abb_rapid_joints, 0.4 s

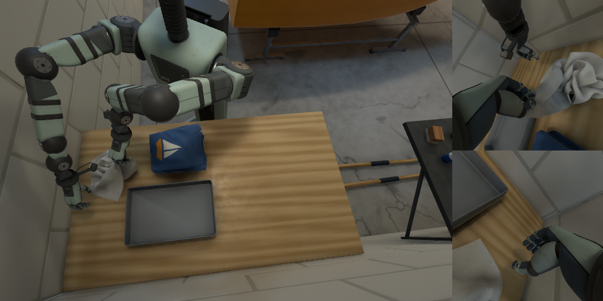R joints 114 14 25 79 10 -7 -38, 629 -143 105, -4 -3 -100, 91 42 -5, 36, tips 12 15 105, 17 64 105, 3 64 105, -10 64 102. L joints 121 -14 67 103 71 10 28, 434 -81 168, -1 0 -100, -100 -4 1, 0, tips 13 -38 102, 18 -49 104, 3 -50 104, -11 -47 102. Torso joints 757. Base. Camera 520 371 982, -33 -13 -94, -44 90 3
T_ROB_R: MoveAbsJ [114.0,13.5,24.6,78.7,10.1,-6.7,-38.3], vmax, fine, tool0;
T_ROB_R: g_MoveTo 35.7;
T_ROB_R: Set_thumb [12.4,15.2,104.5];
T_ROB_R: Set_index [17.4,63.6,105.4];
T_ROB_R: Set_middle [3.3,63.5,105.2];
T_ROB_R: Set_ring [-10.4,64.4,102.2];
T_ROB_L: MoveAbsJ [120.9,-14.0,66.5,103.1,70.7,9.7,28.4], vmax, fine, tool0;
T_ROB_L: g_MoveTo 0.0;
T_ROB_L: Set_thumb [12.6,-38.2,101.5];
T_ROB_L: Set_index [18.2,-48.7,104.3];
T_ROB_L: Set_middle [2.9,-49.5,103.7];
T_ROB_L: Set_ring [-10.5,-46.6,102.3];
Set_torso [756.7];
Set_base [0.0,0.0,0.0];

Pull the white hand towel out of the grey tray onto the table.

T_ROB_R: MoveAbsJ [110.7,5.7,24.1,69.5,13.5,-20.8,-39.4], vmax, fine, tool0;
T_ROB_R: g_MoveTo 41.6;
T_ROB_R: Set_thumb [12.4,12.1,104.5];
T_ROB_R: Set_index [17.4,66.4,105.4];
T_ROB_R: Set_middle [3.3,67.4,105.2];
T_ROB_R: Set_ring [-10.4,67.9,102.2];
T_ROB_L: Set_thumb [14.2,-46.1,98.5];
T_ROB_L: Set_index [17.4,-41.3,101.5];
T_ROB_L: Set_middle [3.2,-48.4,103.5];
T_ROB_L: Set_ring [-10.5,-46.5,102.3];
Set_base [-0.1,0.1,0.0];
